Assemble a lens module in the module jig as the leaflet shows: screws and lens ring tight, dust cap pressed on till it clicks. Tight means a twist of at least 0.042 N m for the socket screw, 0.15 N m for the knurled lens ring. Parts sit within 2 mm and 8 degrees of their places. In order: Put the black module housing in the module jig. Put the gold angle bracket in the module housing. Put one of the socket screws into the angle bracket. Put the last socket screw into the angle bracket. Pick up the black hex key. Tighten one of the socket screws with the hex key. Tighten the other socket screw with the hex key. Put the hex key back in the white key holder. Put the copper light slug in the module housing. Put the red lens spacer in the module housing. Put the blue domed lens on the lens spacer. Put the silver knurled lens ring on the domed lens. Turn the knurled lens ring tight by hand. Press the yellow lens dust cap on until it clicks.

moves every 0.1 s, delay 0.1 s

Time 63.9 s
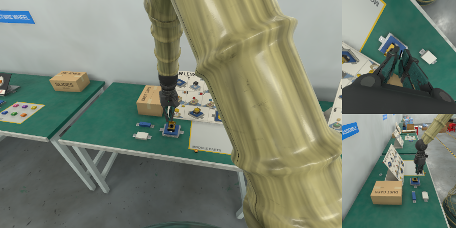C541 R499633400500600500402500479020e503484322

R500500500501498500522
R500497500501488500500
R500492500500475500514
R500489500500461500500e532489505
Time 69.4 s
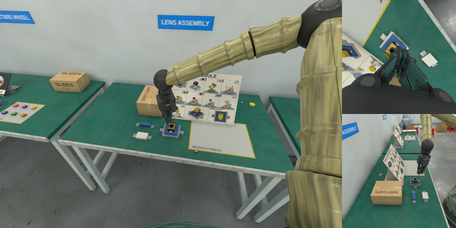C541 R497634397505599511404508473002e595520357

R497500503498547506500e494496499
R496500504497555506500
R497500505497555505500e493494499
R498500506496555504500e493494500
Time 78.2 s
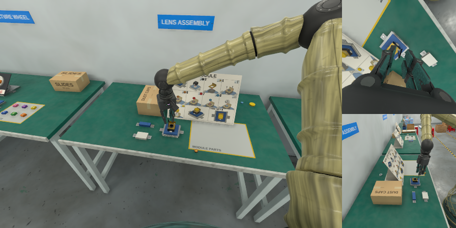C541 R498633397504599511404507472026e596521357

hold
hold
hold
hold
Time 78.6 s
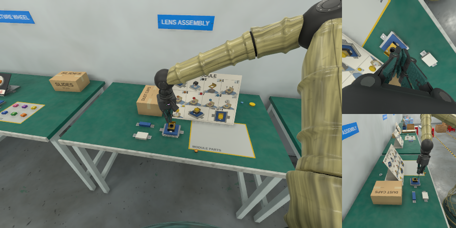C541 R498633398504599511404507472002e596521357

hold
R498500501499523503500
R497501502498547505500e493495500
R496500504497555506500
R496500505497555505500e492494500
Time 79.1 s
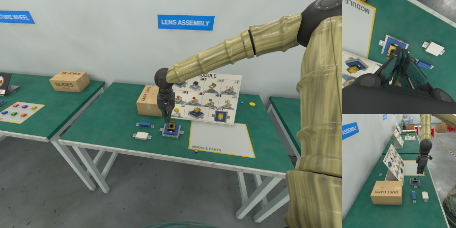C541 R497633399502600506404501527002e594518357

R497500506496555504500e490493500
R498500506496555503500e488491499
R497500506498556501500e485486497
R498501505499556500500e481482495
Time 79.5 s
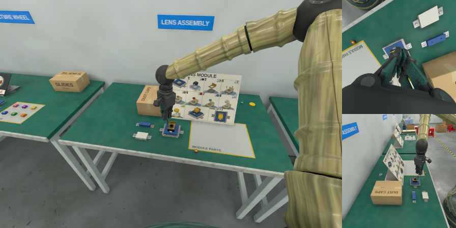C541 R496633401500600500456500590002e589515356

R498501505500555500500e479480494
R500501504500555500500e479480493
R501501504500556499500e477479492
R502500504500556499500e475479491
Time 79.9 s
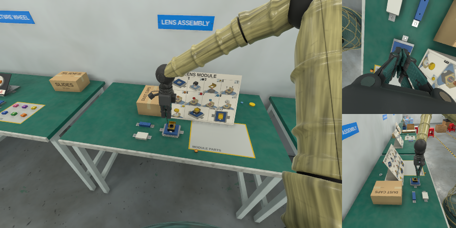C541 R496633403500600500538501592002e580506353

R503500504500555499500e474478490
R503501503500555500500e472478489
R504501502500556500500
R505501501500556499500e468480487
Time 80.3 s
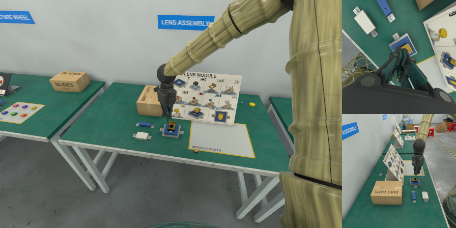C541 R497633405499600500594501533002e567496348

R505501500500555499500e468482487
R505501499500555499500e466482486
R504501498500555500500
R503501497500555500500
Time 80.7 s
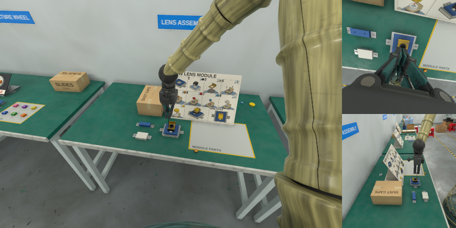C541 R499633405500600500592500461002e557490344

R503501496500556500500
R502501495500556500500e461489484
R501501494499555500500e462492485
R501501494499555500500e460494484
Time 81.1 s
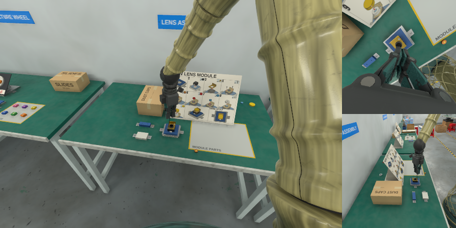C541 R501633403500600500522500402002e536483335

R499501495500555499500e458497484
R497501495500555499500
R497501495500555500500
R496502496500554500500
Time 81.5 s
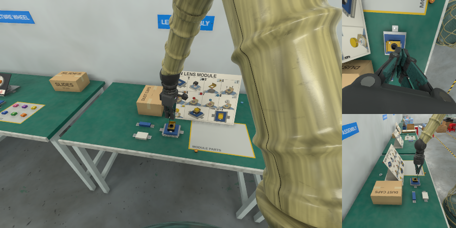C541 R500633401500600500441500419002e517482327

R496502497500551500500e461505486
R495502498500547500500e467506488
R496502499500534500500e481504493
R498502500500516500500
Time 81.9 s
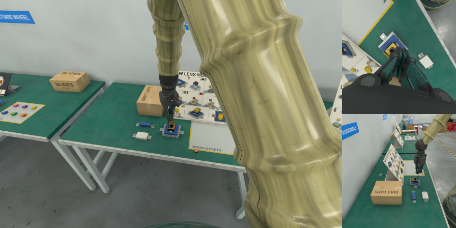C541 R499633400500600500404500473002e503484322

hold
hold
hold
R500500500500500500500
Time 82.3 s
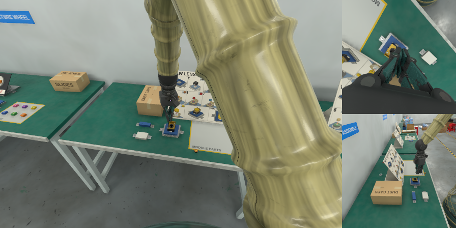C541 R499633400500600499403500478002e503484322

R500500500
hold
hold
R499500500500500500514
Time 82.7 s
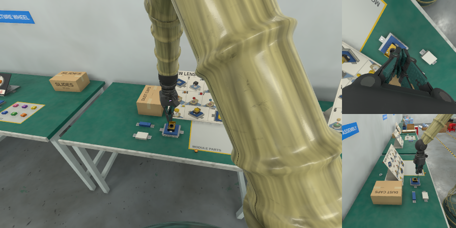C541 R499633400500600499402500478002e503484322

hold
hold
hold
R500499499501493500522
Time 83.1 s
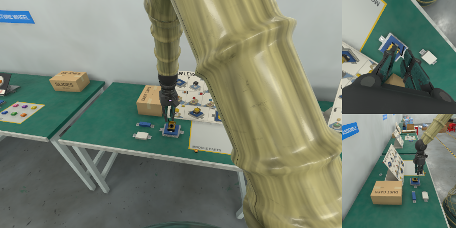C541 R499633400500600499402500478020e503484322

R500495499501480500500
R500492499501467501514
R500490499500455501500e538488507
R501491499500447500500e544490509
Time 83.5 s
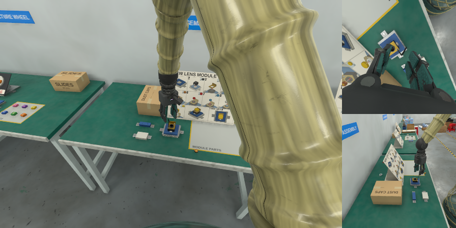C541 R499630400500600500423500436046e513480323

R500493500501444500500e544493511
R500496500501443500500e543496513
R500498499501443500500e543499514
R500500499501444500500
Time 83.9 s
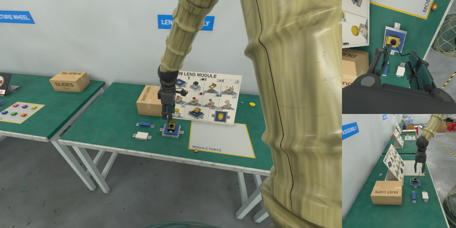C541 R499628400500600501488501401046e527478327

R500500499501444499500e543506515
R500499499501444499500
R500500499501444499500
R500500500501444499500e541513515
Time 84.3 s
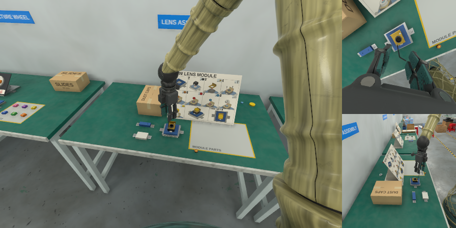C541 R499628399499600503567502426046e546480333

R500500499501444499500
R500500499501444498500e542517516
R500500499501444498500
R500500499501444498500
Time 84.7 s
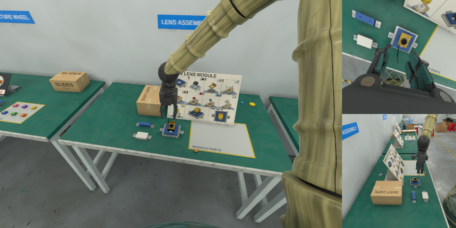C541 R499628399499600504599500514046e568489341

R500500499501444498500e535522513
R499499499501444498500
R500500499501444498500e531524512
R500500500501443498500
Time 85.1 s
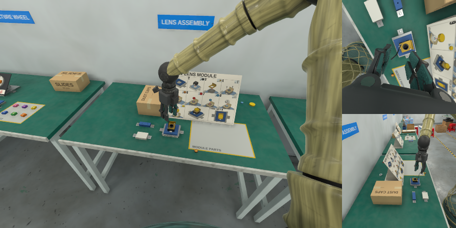C541 R499628399499600505554497584046e582498347

R500500500501443498500e526524510
R500500499502444497500
R500500499502445497500e520521508
R499500499501446497500
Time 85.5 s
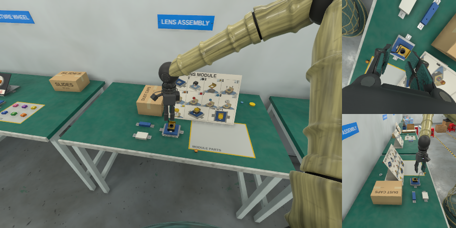C541 R499628399499600506472494596046e592508351

R500500499501447497500e516519507
R500500499501447497500
R500500499502446497500e514517505
R499500499502446497500
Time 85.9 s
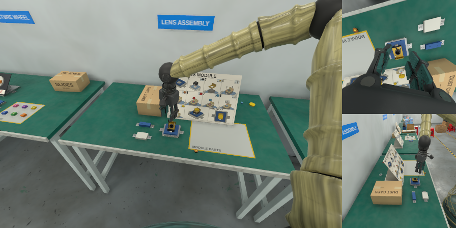C541 R499628398498600507411496545046e599516353

R500500499501447497500e511516504
R500500499501450496500
R500500499501466498500
R499500499501487499500e504505501
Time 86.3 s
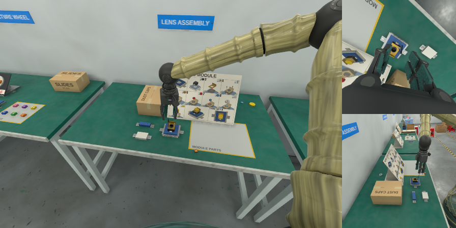C541 R499628398498600507402500478046e602520354

hold
R500500500500500500500
hold
hold
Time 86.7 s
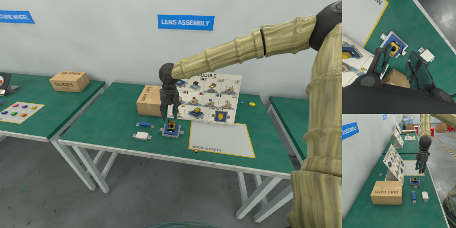C541 R499628398498600508403500476046e603521355

hold
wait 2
R498506499501499498494
R496511498503497495487
R496512498
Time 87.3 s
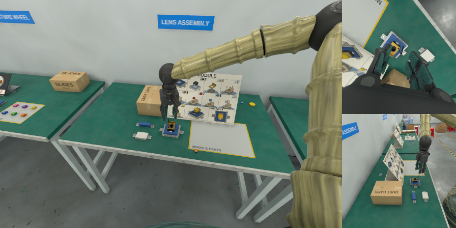C541 R499630398500600509403502475040e599521356

R497508498501498498493
R500505499501499499500
R500503500
hold
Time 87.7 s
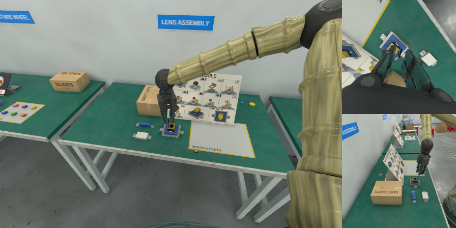C541 R498633397503599511404506473026e597520357

hold
R500499500500500500474
hold
hold
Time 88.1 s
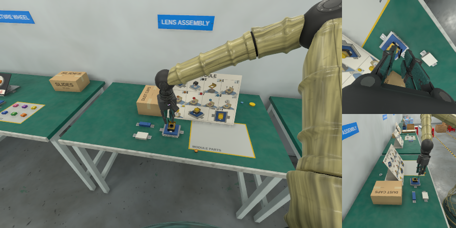C541 R498633397503599511404506473004e597520357

hold
hold
hold
R498500501499522502500e496499501
R496501502497545505500
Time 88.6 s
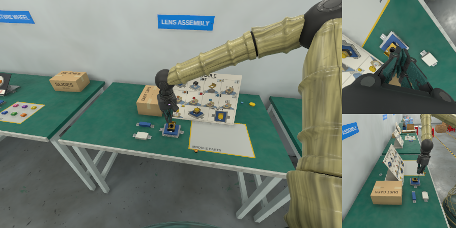C541 R498633398503599510401505486002e596520357

R496500504496553505500e492494500
R496500505496553505500e492494500
R497500506496553504500e491494500
R498500506496553502500e489492499
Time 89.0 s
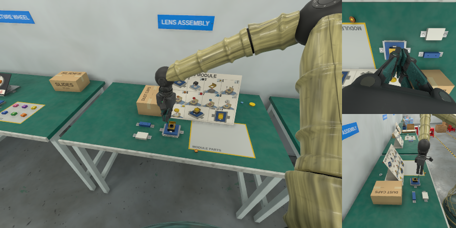C541 R496633400501600503415499553002e593518357

R497500506498553501500e485488498
R497501504499553500500e482483496
R498501504500553500500e481481494
R499500504500553500500e480481493
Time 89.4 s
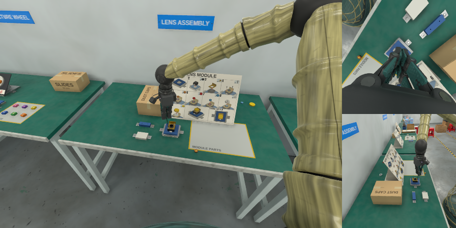C541 R495633402500600500490500600002e585511355

R501500504500553500500e479481493
R502500504500553500500e478480492
R502500504500553499500e476480491
R502501503500553499500e473480490
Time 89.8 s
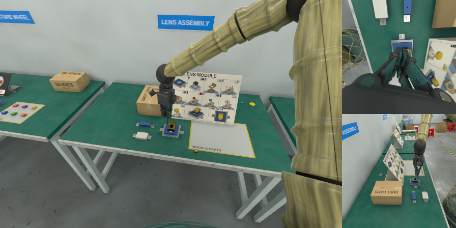C541 R496633404500600500565500576002e576502352

R503501503500553499500
R504500502500553500500e471480488
R505501501500553500500e471481488
R505501500500553500500e469482487
